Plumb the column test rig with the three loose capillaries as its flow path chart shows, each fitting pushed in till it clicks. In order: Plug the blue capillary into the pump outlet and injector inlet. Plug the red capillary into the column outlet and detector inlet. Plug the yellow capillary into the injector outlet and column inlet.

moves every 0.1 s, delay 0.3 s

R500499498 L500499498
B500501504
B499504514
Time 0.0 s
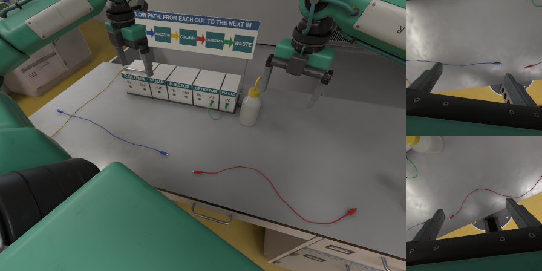C549 R554572348500600500582501442110e612531275 L447573386500600500582500443110e376547334

B498509528
B496513542
B495517554
B494520563
B494522570
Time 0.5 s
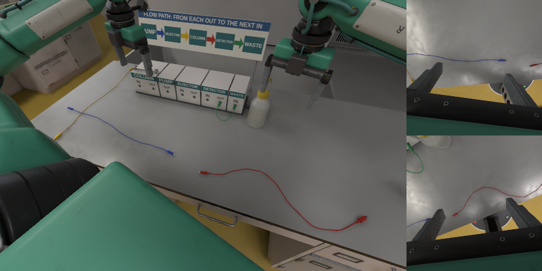C549 R553572348499600500582501442110e611531276 L447573386500600500582500443110e375547334

B494522573
L501498498 B494522574
B493522572
B494521567
B495518558
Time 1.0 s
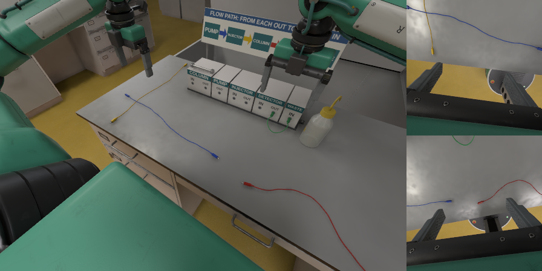C549 R554572348500600500582500443110e615531271 L447573386500600500582500443110e380547336

B496515549
B497511536
R502499498 B498507521
hold
hold
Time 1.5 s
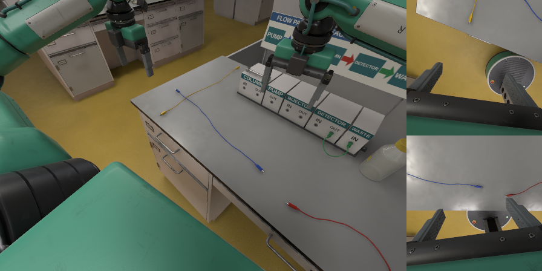C549 R554572348500600500582500442110e613531275 L448573386501600500582500443110e377547333

hold
hold
hold
hold
hold
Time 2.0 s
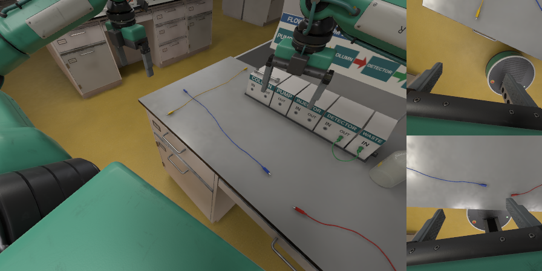C549 R554572348499600500582501442110e612531275 L447573386500600500582500443110e375547334

hold
R501502498501503500500 L502501501501498500500
R500506497501506499493 L503504505501497499495
R500510497502510498500 L504507508501495499500
R501513496502513498491 L506509510502494499494
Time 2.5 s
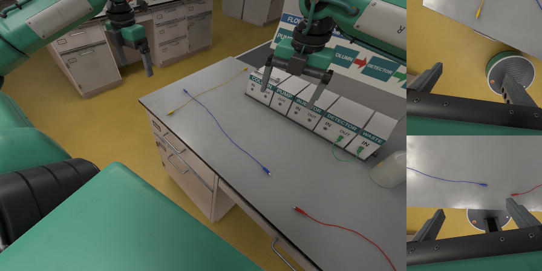C549 R554572348500600500582501442110e612531275 L447573386500600500582500443110e376547334

R502515495503515498500 L509512514503492499500
R502517495503517497494 L511515518504490498494
R502518495503518497500 L511518520504489498500
R501518495503518497495 L510519521504488498494
R501518494502518497500 L511518521504488499500e511497511
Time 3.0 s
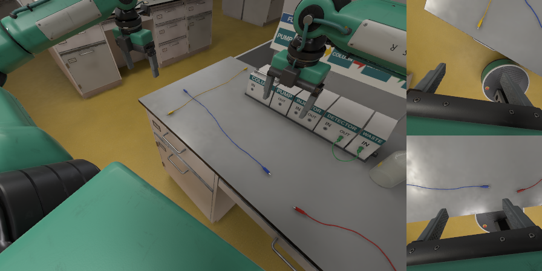C549 R555580347505600504564500423091e614532275 L451580394502600505589500455093e378545336

R502518494502518496494 L511518521505488499494e511499511
R502518494502518496500 L512519522505488499500
R502517495502518496494 L511517522505488498494
R502518494501518496500 L511517521505488499500
R501518494501518496494 L510518521505488499494
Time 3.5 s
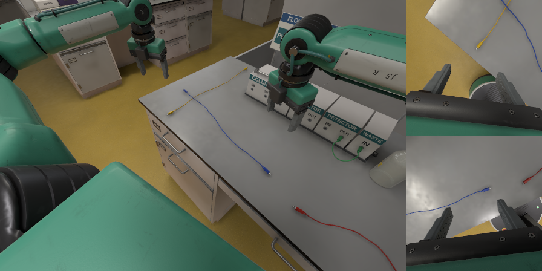C549 R555589345512599505538500407080e614534275 L456589405503599512597501474081e382544340

R501518494501518496500 L510518521505489499500
R502517494500518496495 L510518521505489500494e517501514
R502517493500518496500 L511518521505488500500
R502518493500518496494 L511519521504488500494
R502518493500518496500 L510517521504488500500
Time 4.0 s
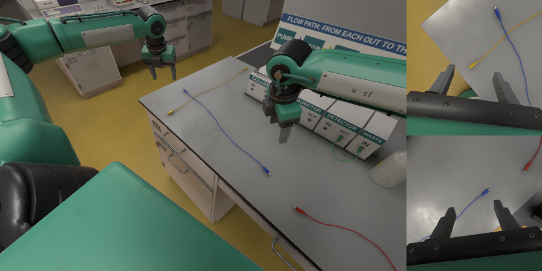C549 R556600342521598501501500400063e612537277 L462601419500598521600500498063e391542347

R502517493499518496494 L510517521505488500494
R501517493499518496500 L510518521505489501500
R500518493499518496495 L510518521505489501494
R501518493498517496500 L510517521505488501500
R501517493498518497494 L510517521505488501494e531501515
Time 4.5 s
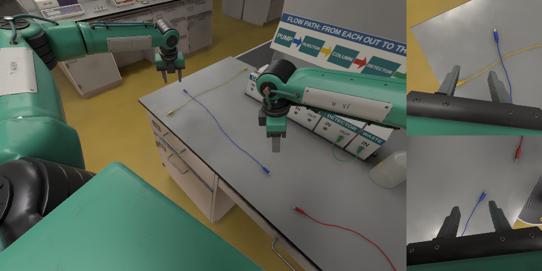C549 R557611339527596491467500405051e609541280 L468612431494596528598500520051e402542355

R501517493498518497500 L510517521505489502500
R501518493498518496494 L510517520504488502494
R500517493498517497500 L509517519504488502500
R500517493498517497496 L508516519504489502497
R500516493498516497500 L507513516504492501500
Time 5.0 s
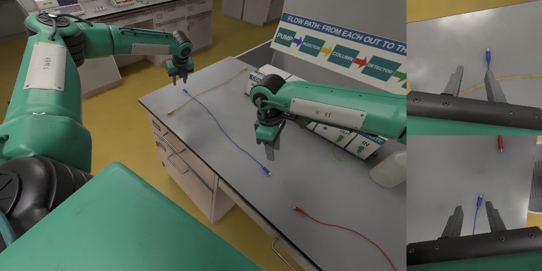C549 R557621336528593478438500422034e605547283 L473622443485593533591501541033e418543362

R499514494498515498500 L506509511503494501500
R499510495498511499500 L504506507502495501500
R500506496498508499500 L504504505502496501500
R500503496 L502502502
R501501498500501500497 L501499500500499500497
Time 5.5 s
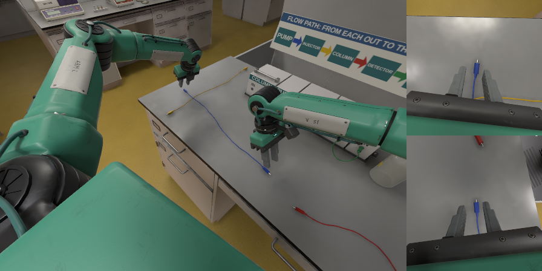C549 R557628333525591467419500441030e604552284 L476629451478591534584500554030e429547366

R501499499 L500498499500500500497
hold
hold
hold
hold
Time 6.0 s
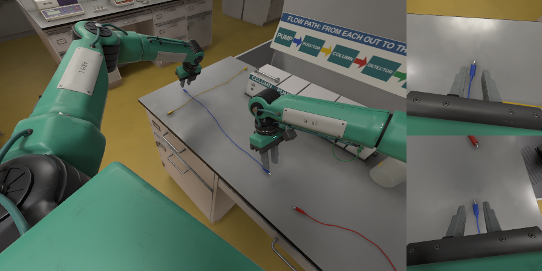C549 R557630333523591464417500445030e604554284 L477630453476591535583500556027e432548367

hold
hold
R500499498 L500498498
R500498497 L500497497
L500496497
L500497498
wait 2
R499507500 L499505500e507504502
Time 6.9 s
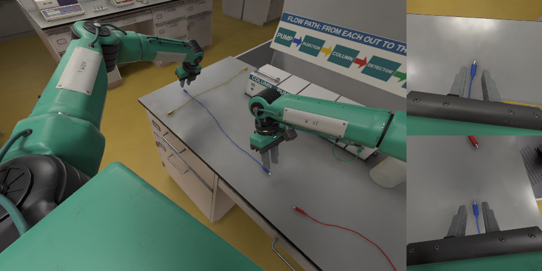C549 R557630333523591465417500445027e604554284 L477629452476591535583500556027e432548367

R499514502 L499512501e510505502
R499519502 L499516501e509510502
R499519501 L499517501e509512502
R499516500 L499514500
R500511500 L500509499
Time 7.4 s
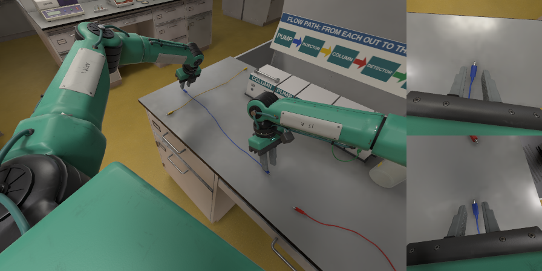C549 R557634333524590464417500445027e603556285 L477634453476591535583500556027e433549367

R500506498 L500504498
hold
hold
R500499499500500500472 L500499498500500500473
hold
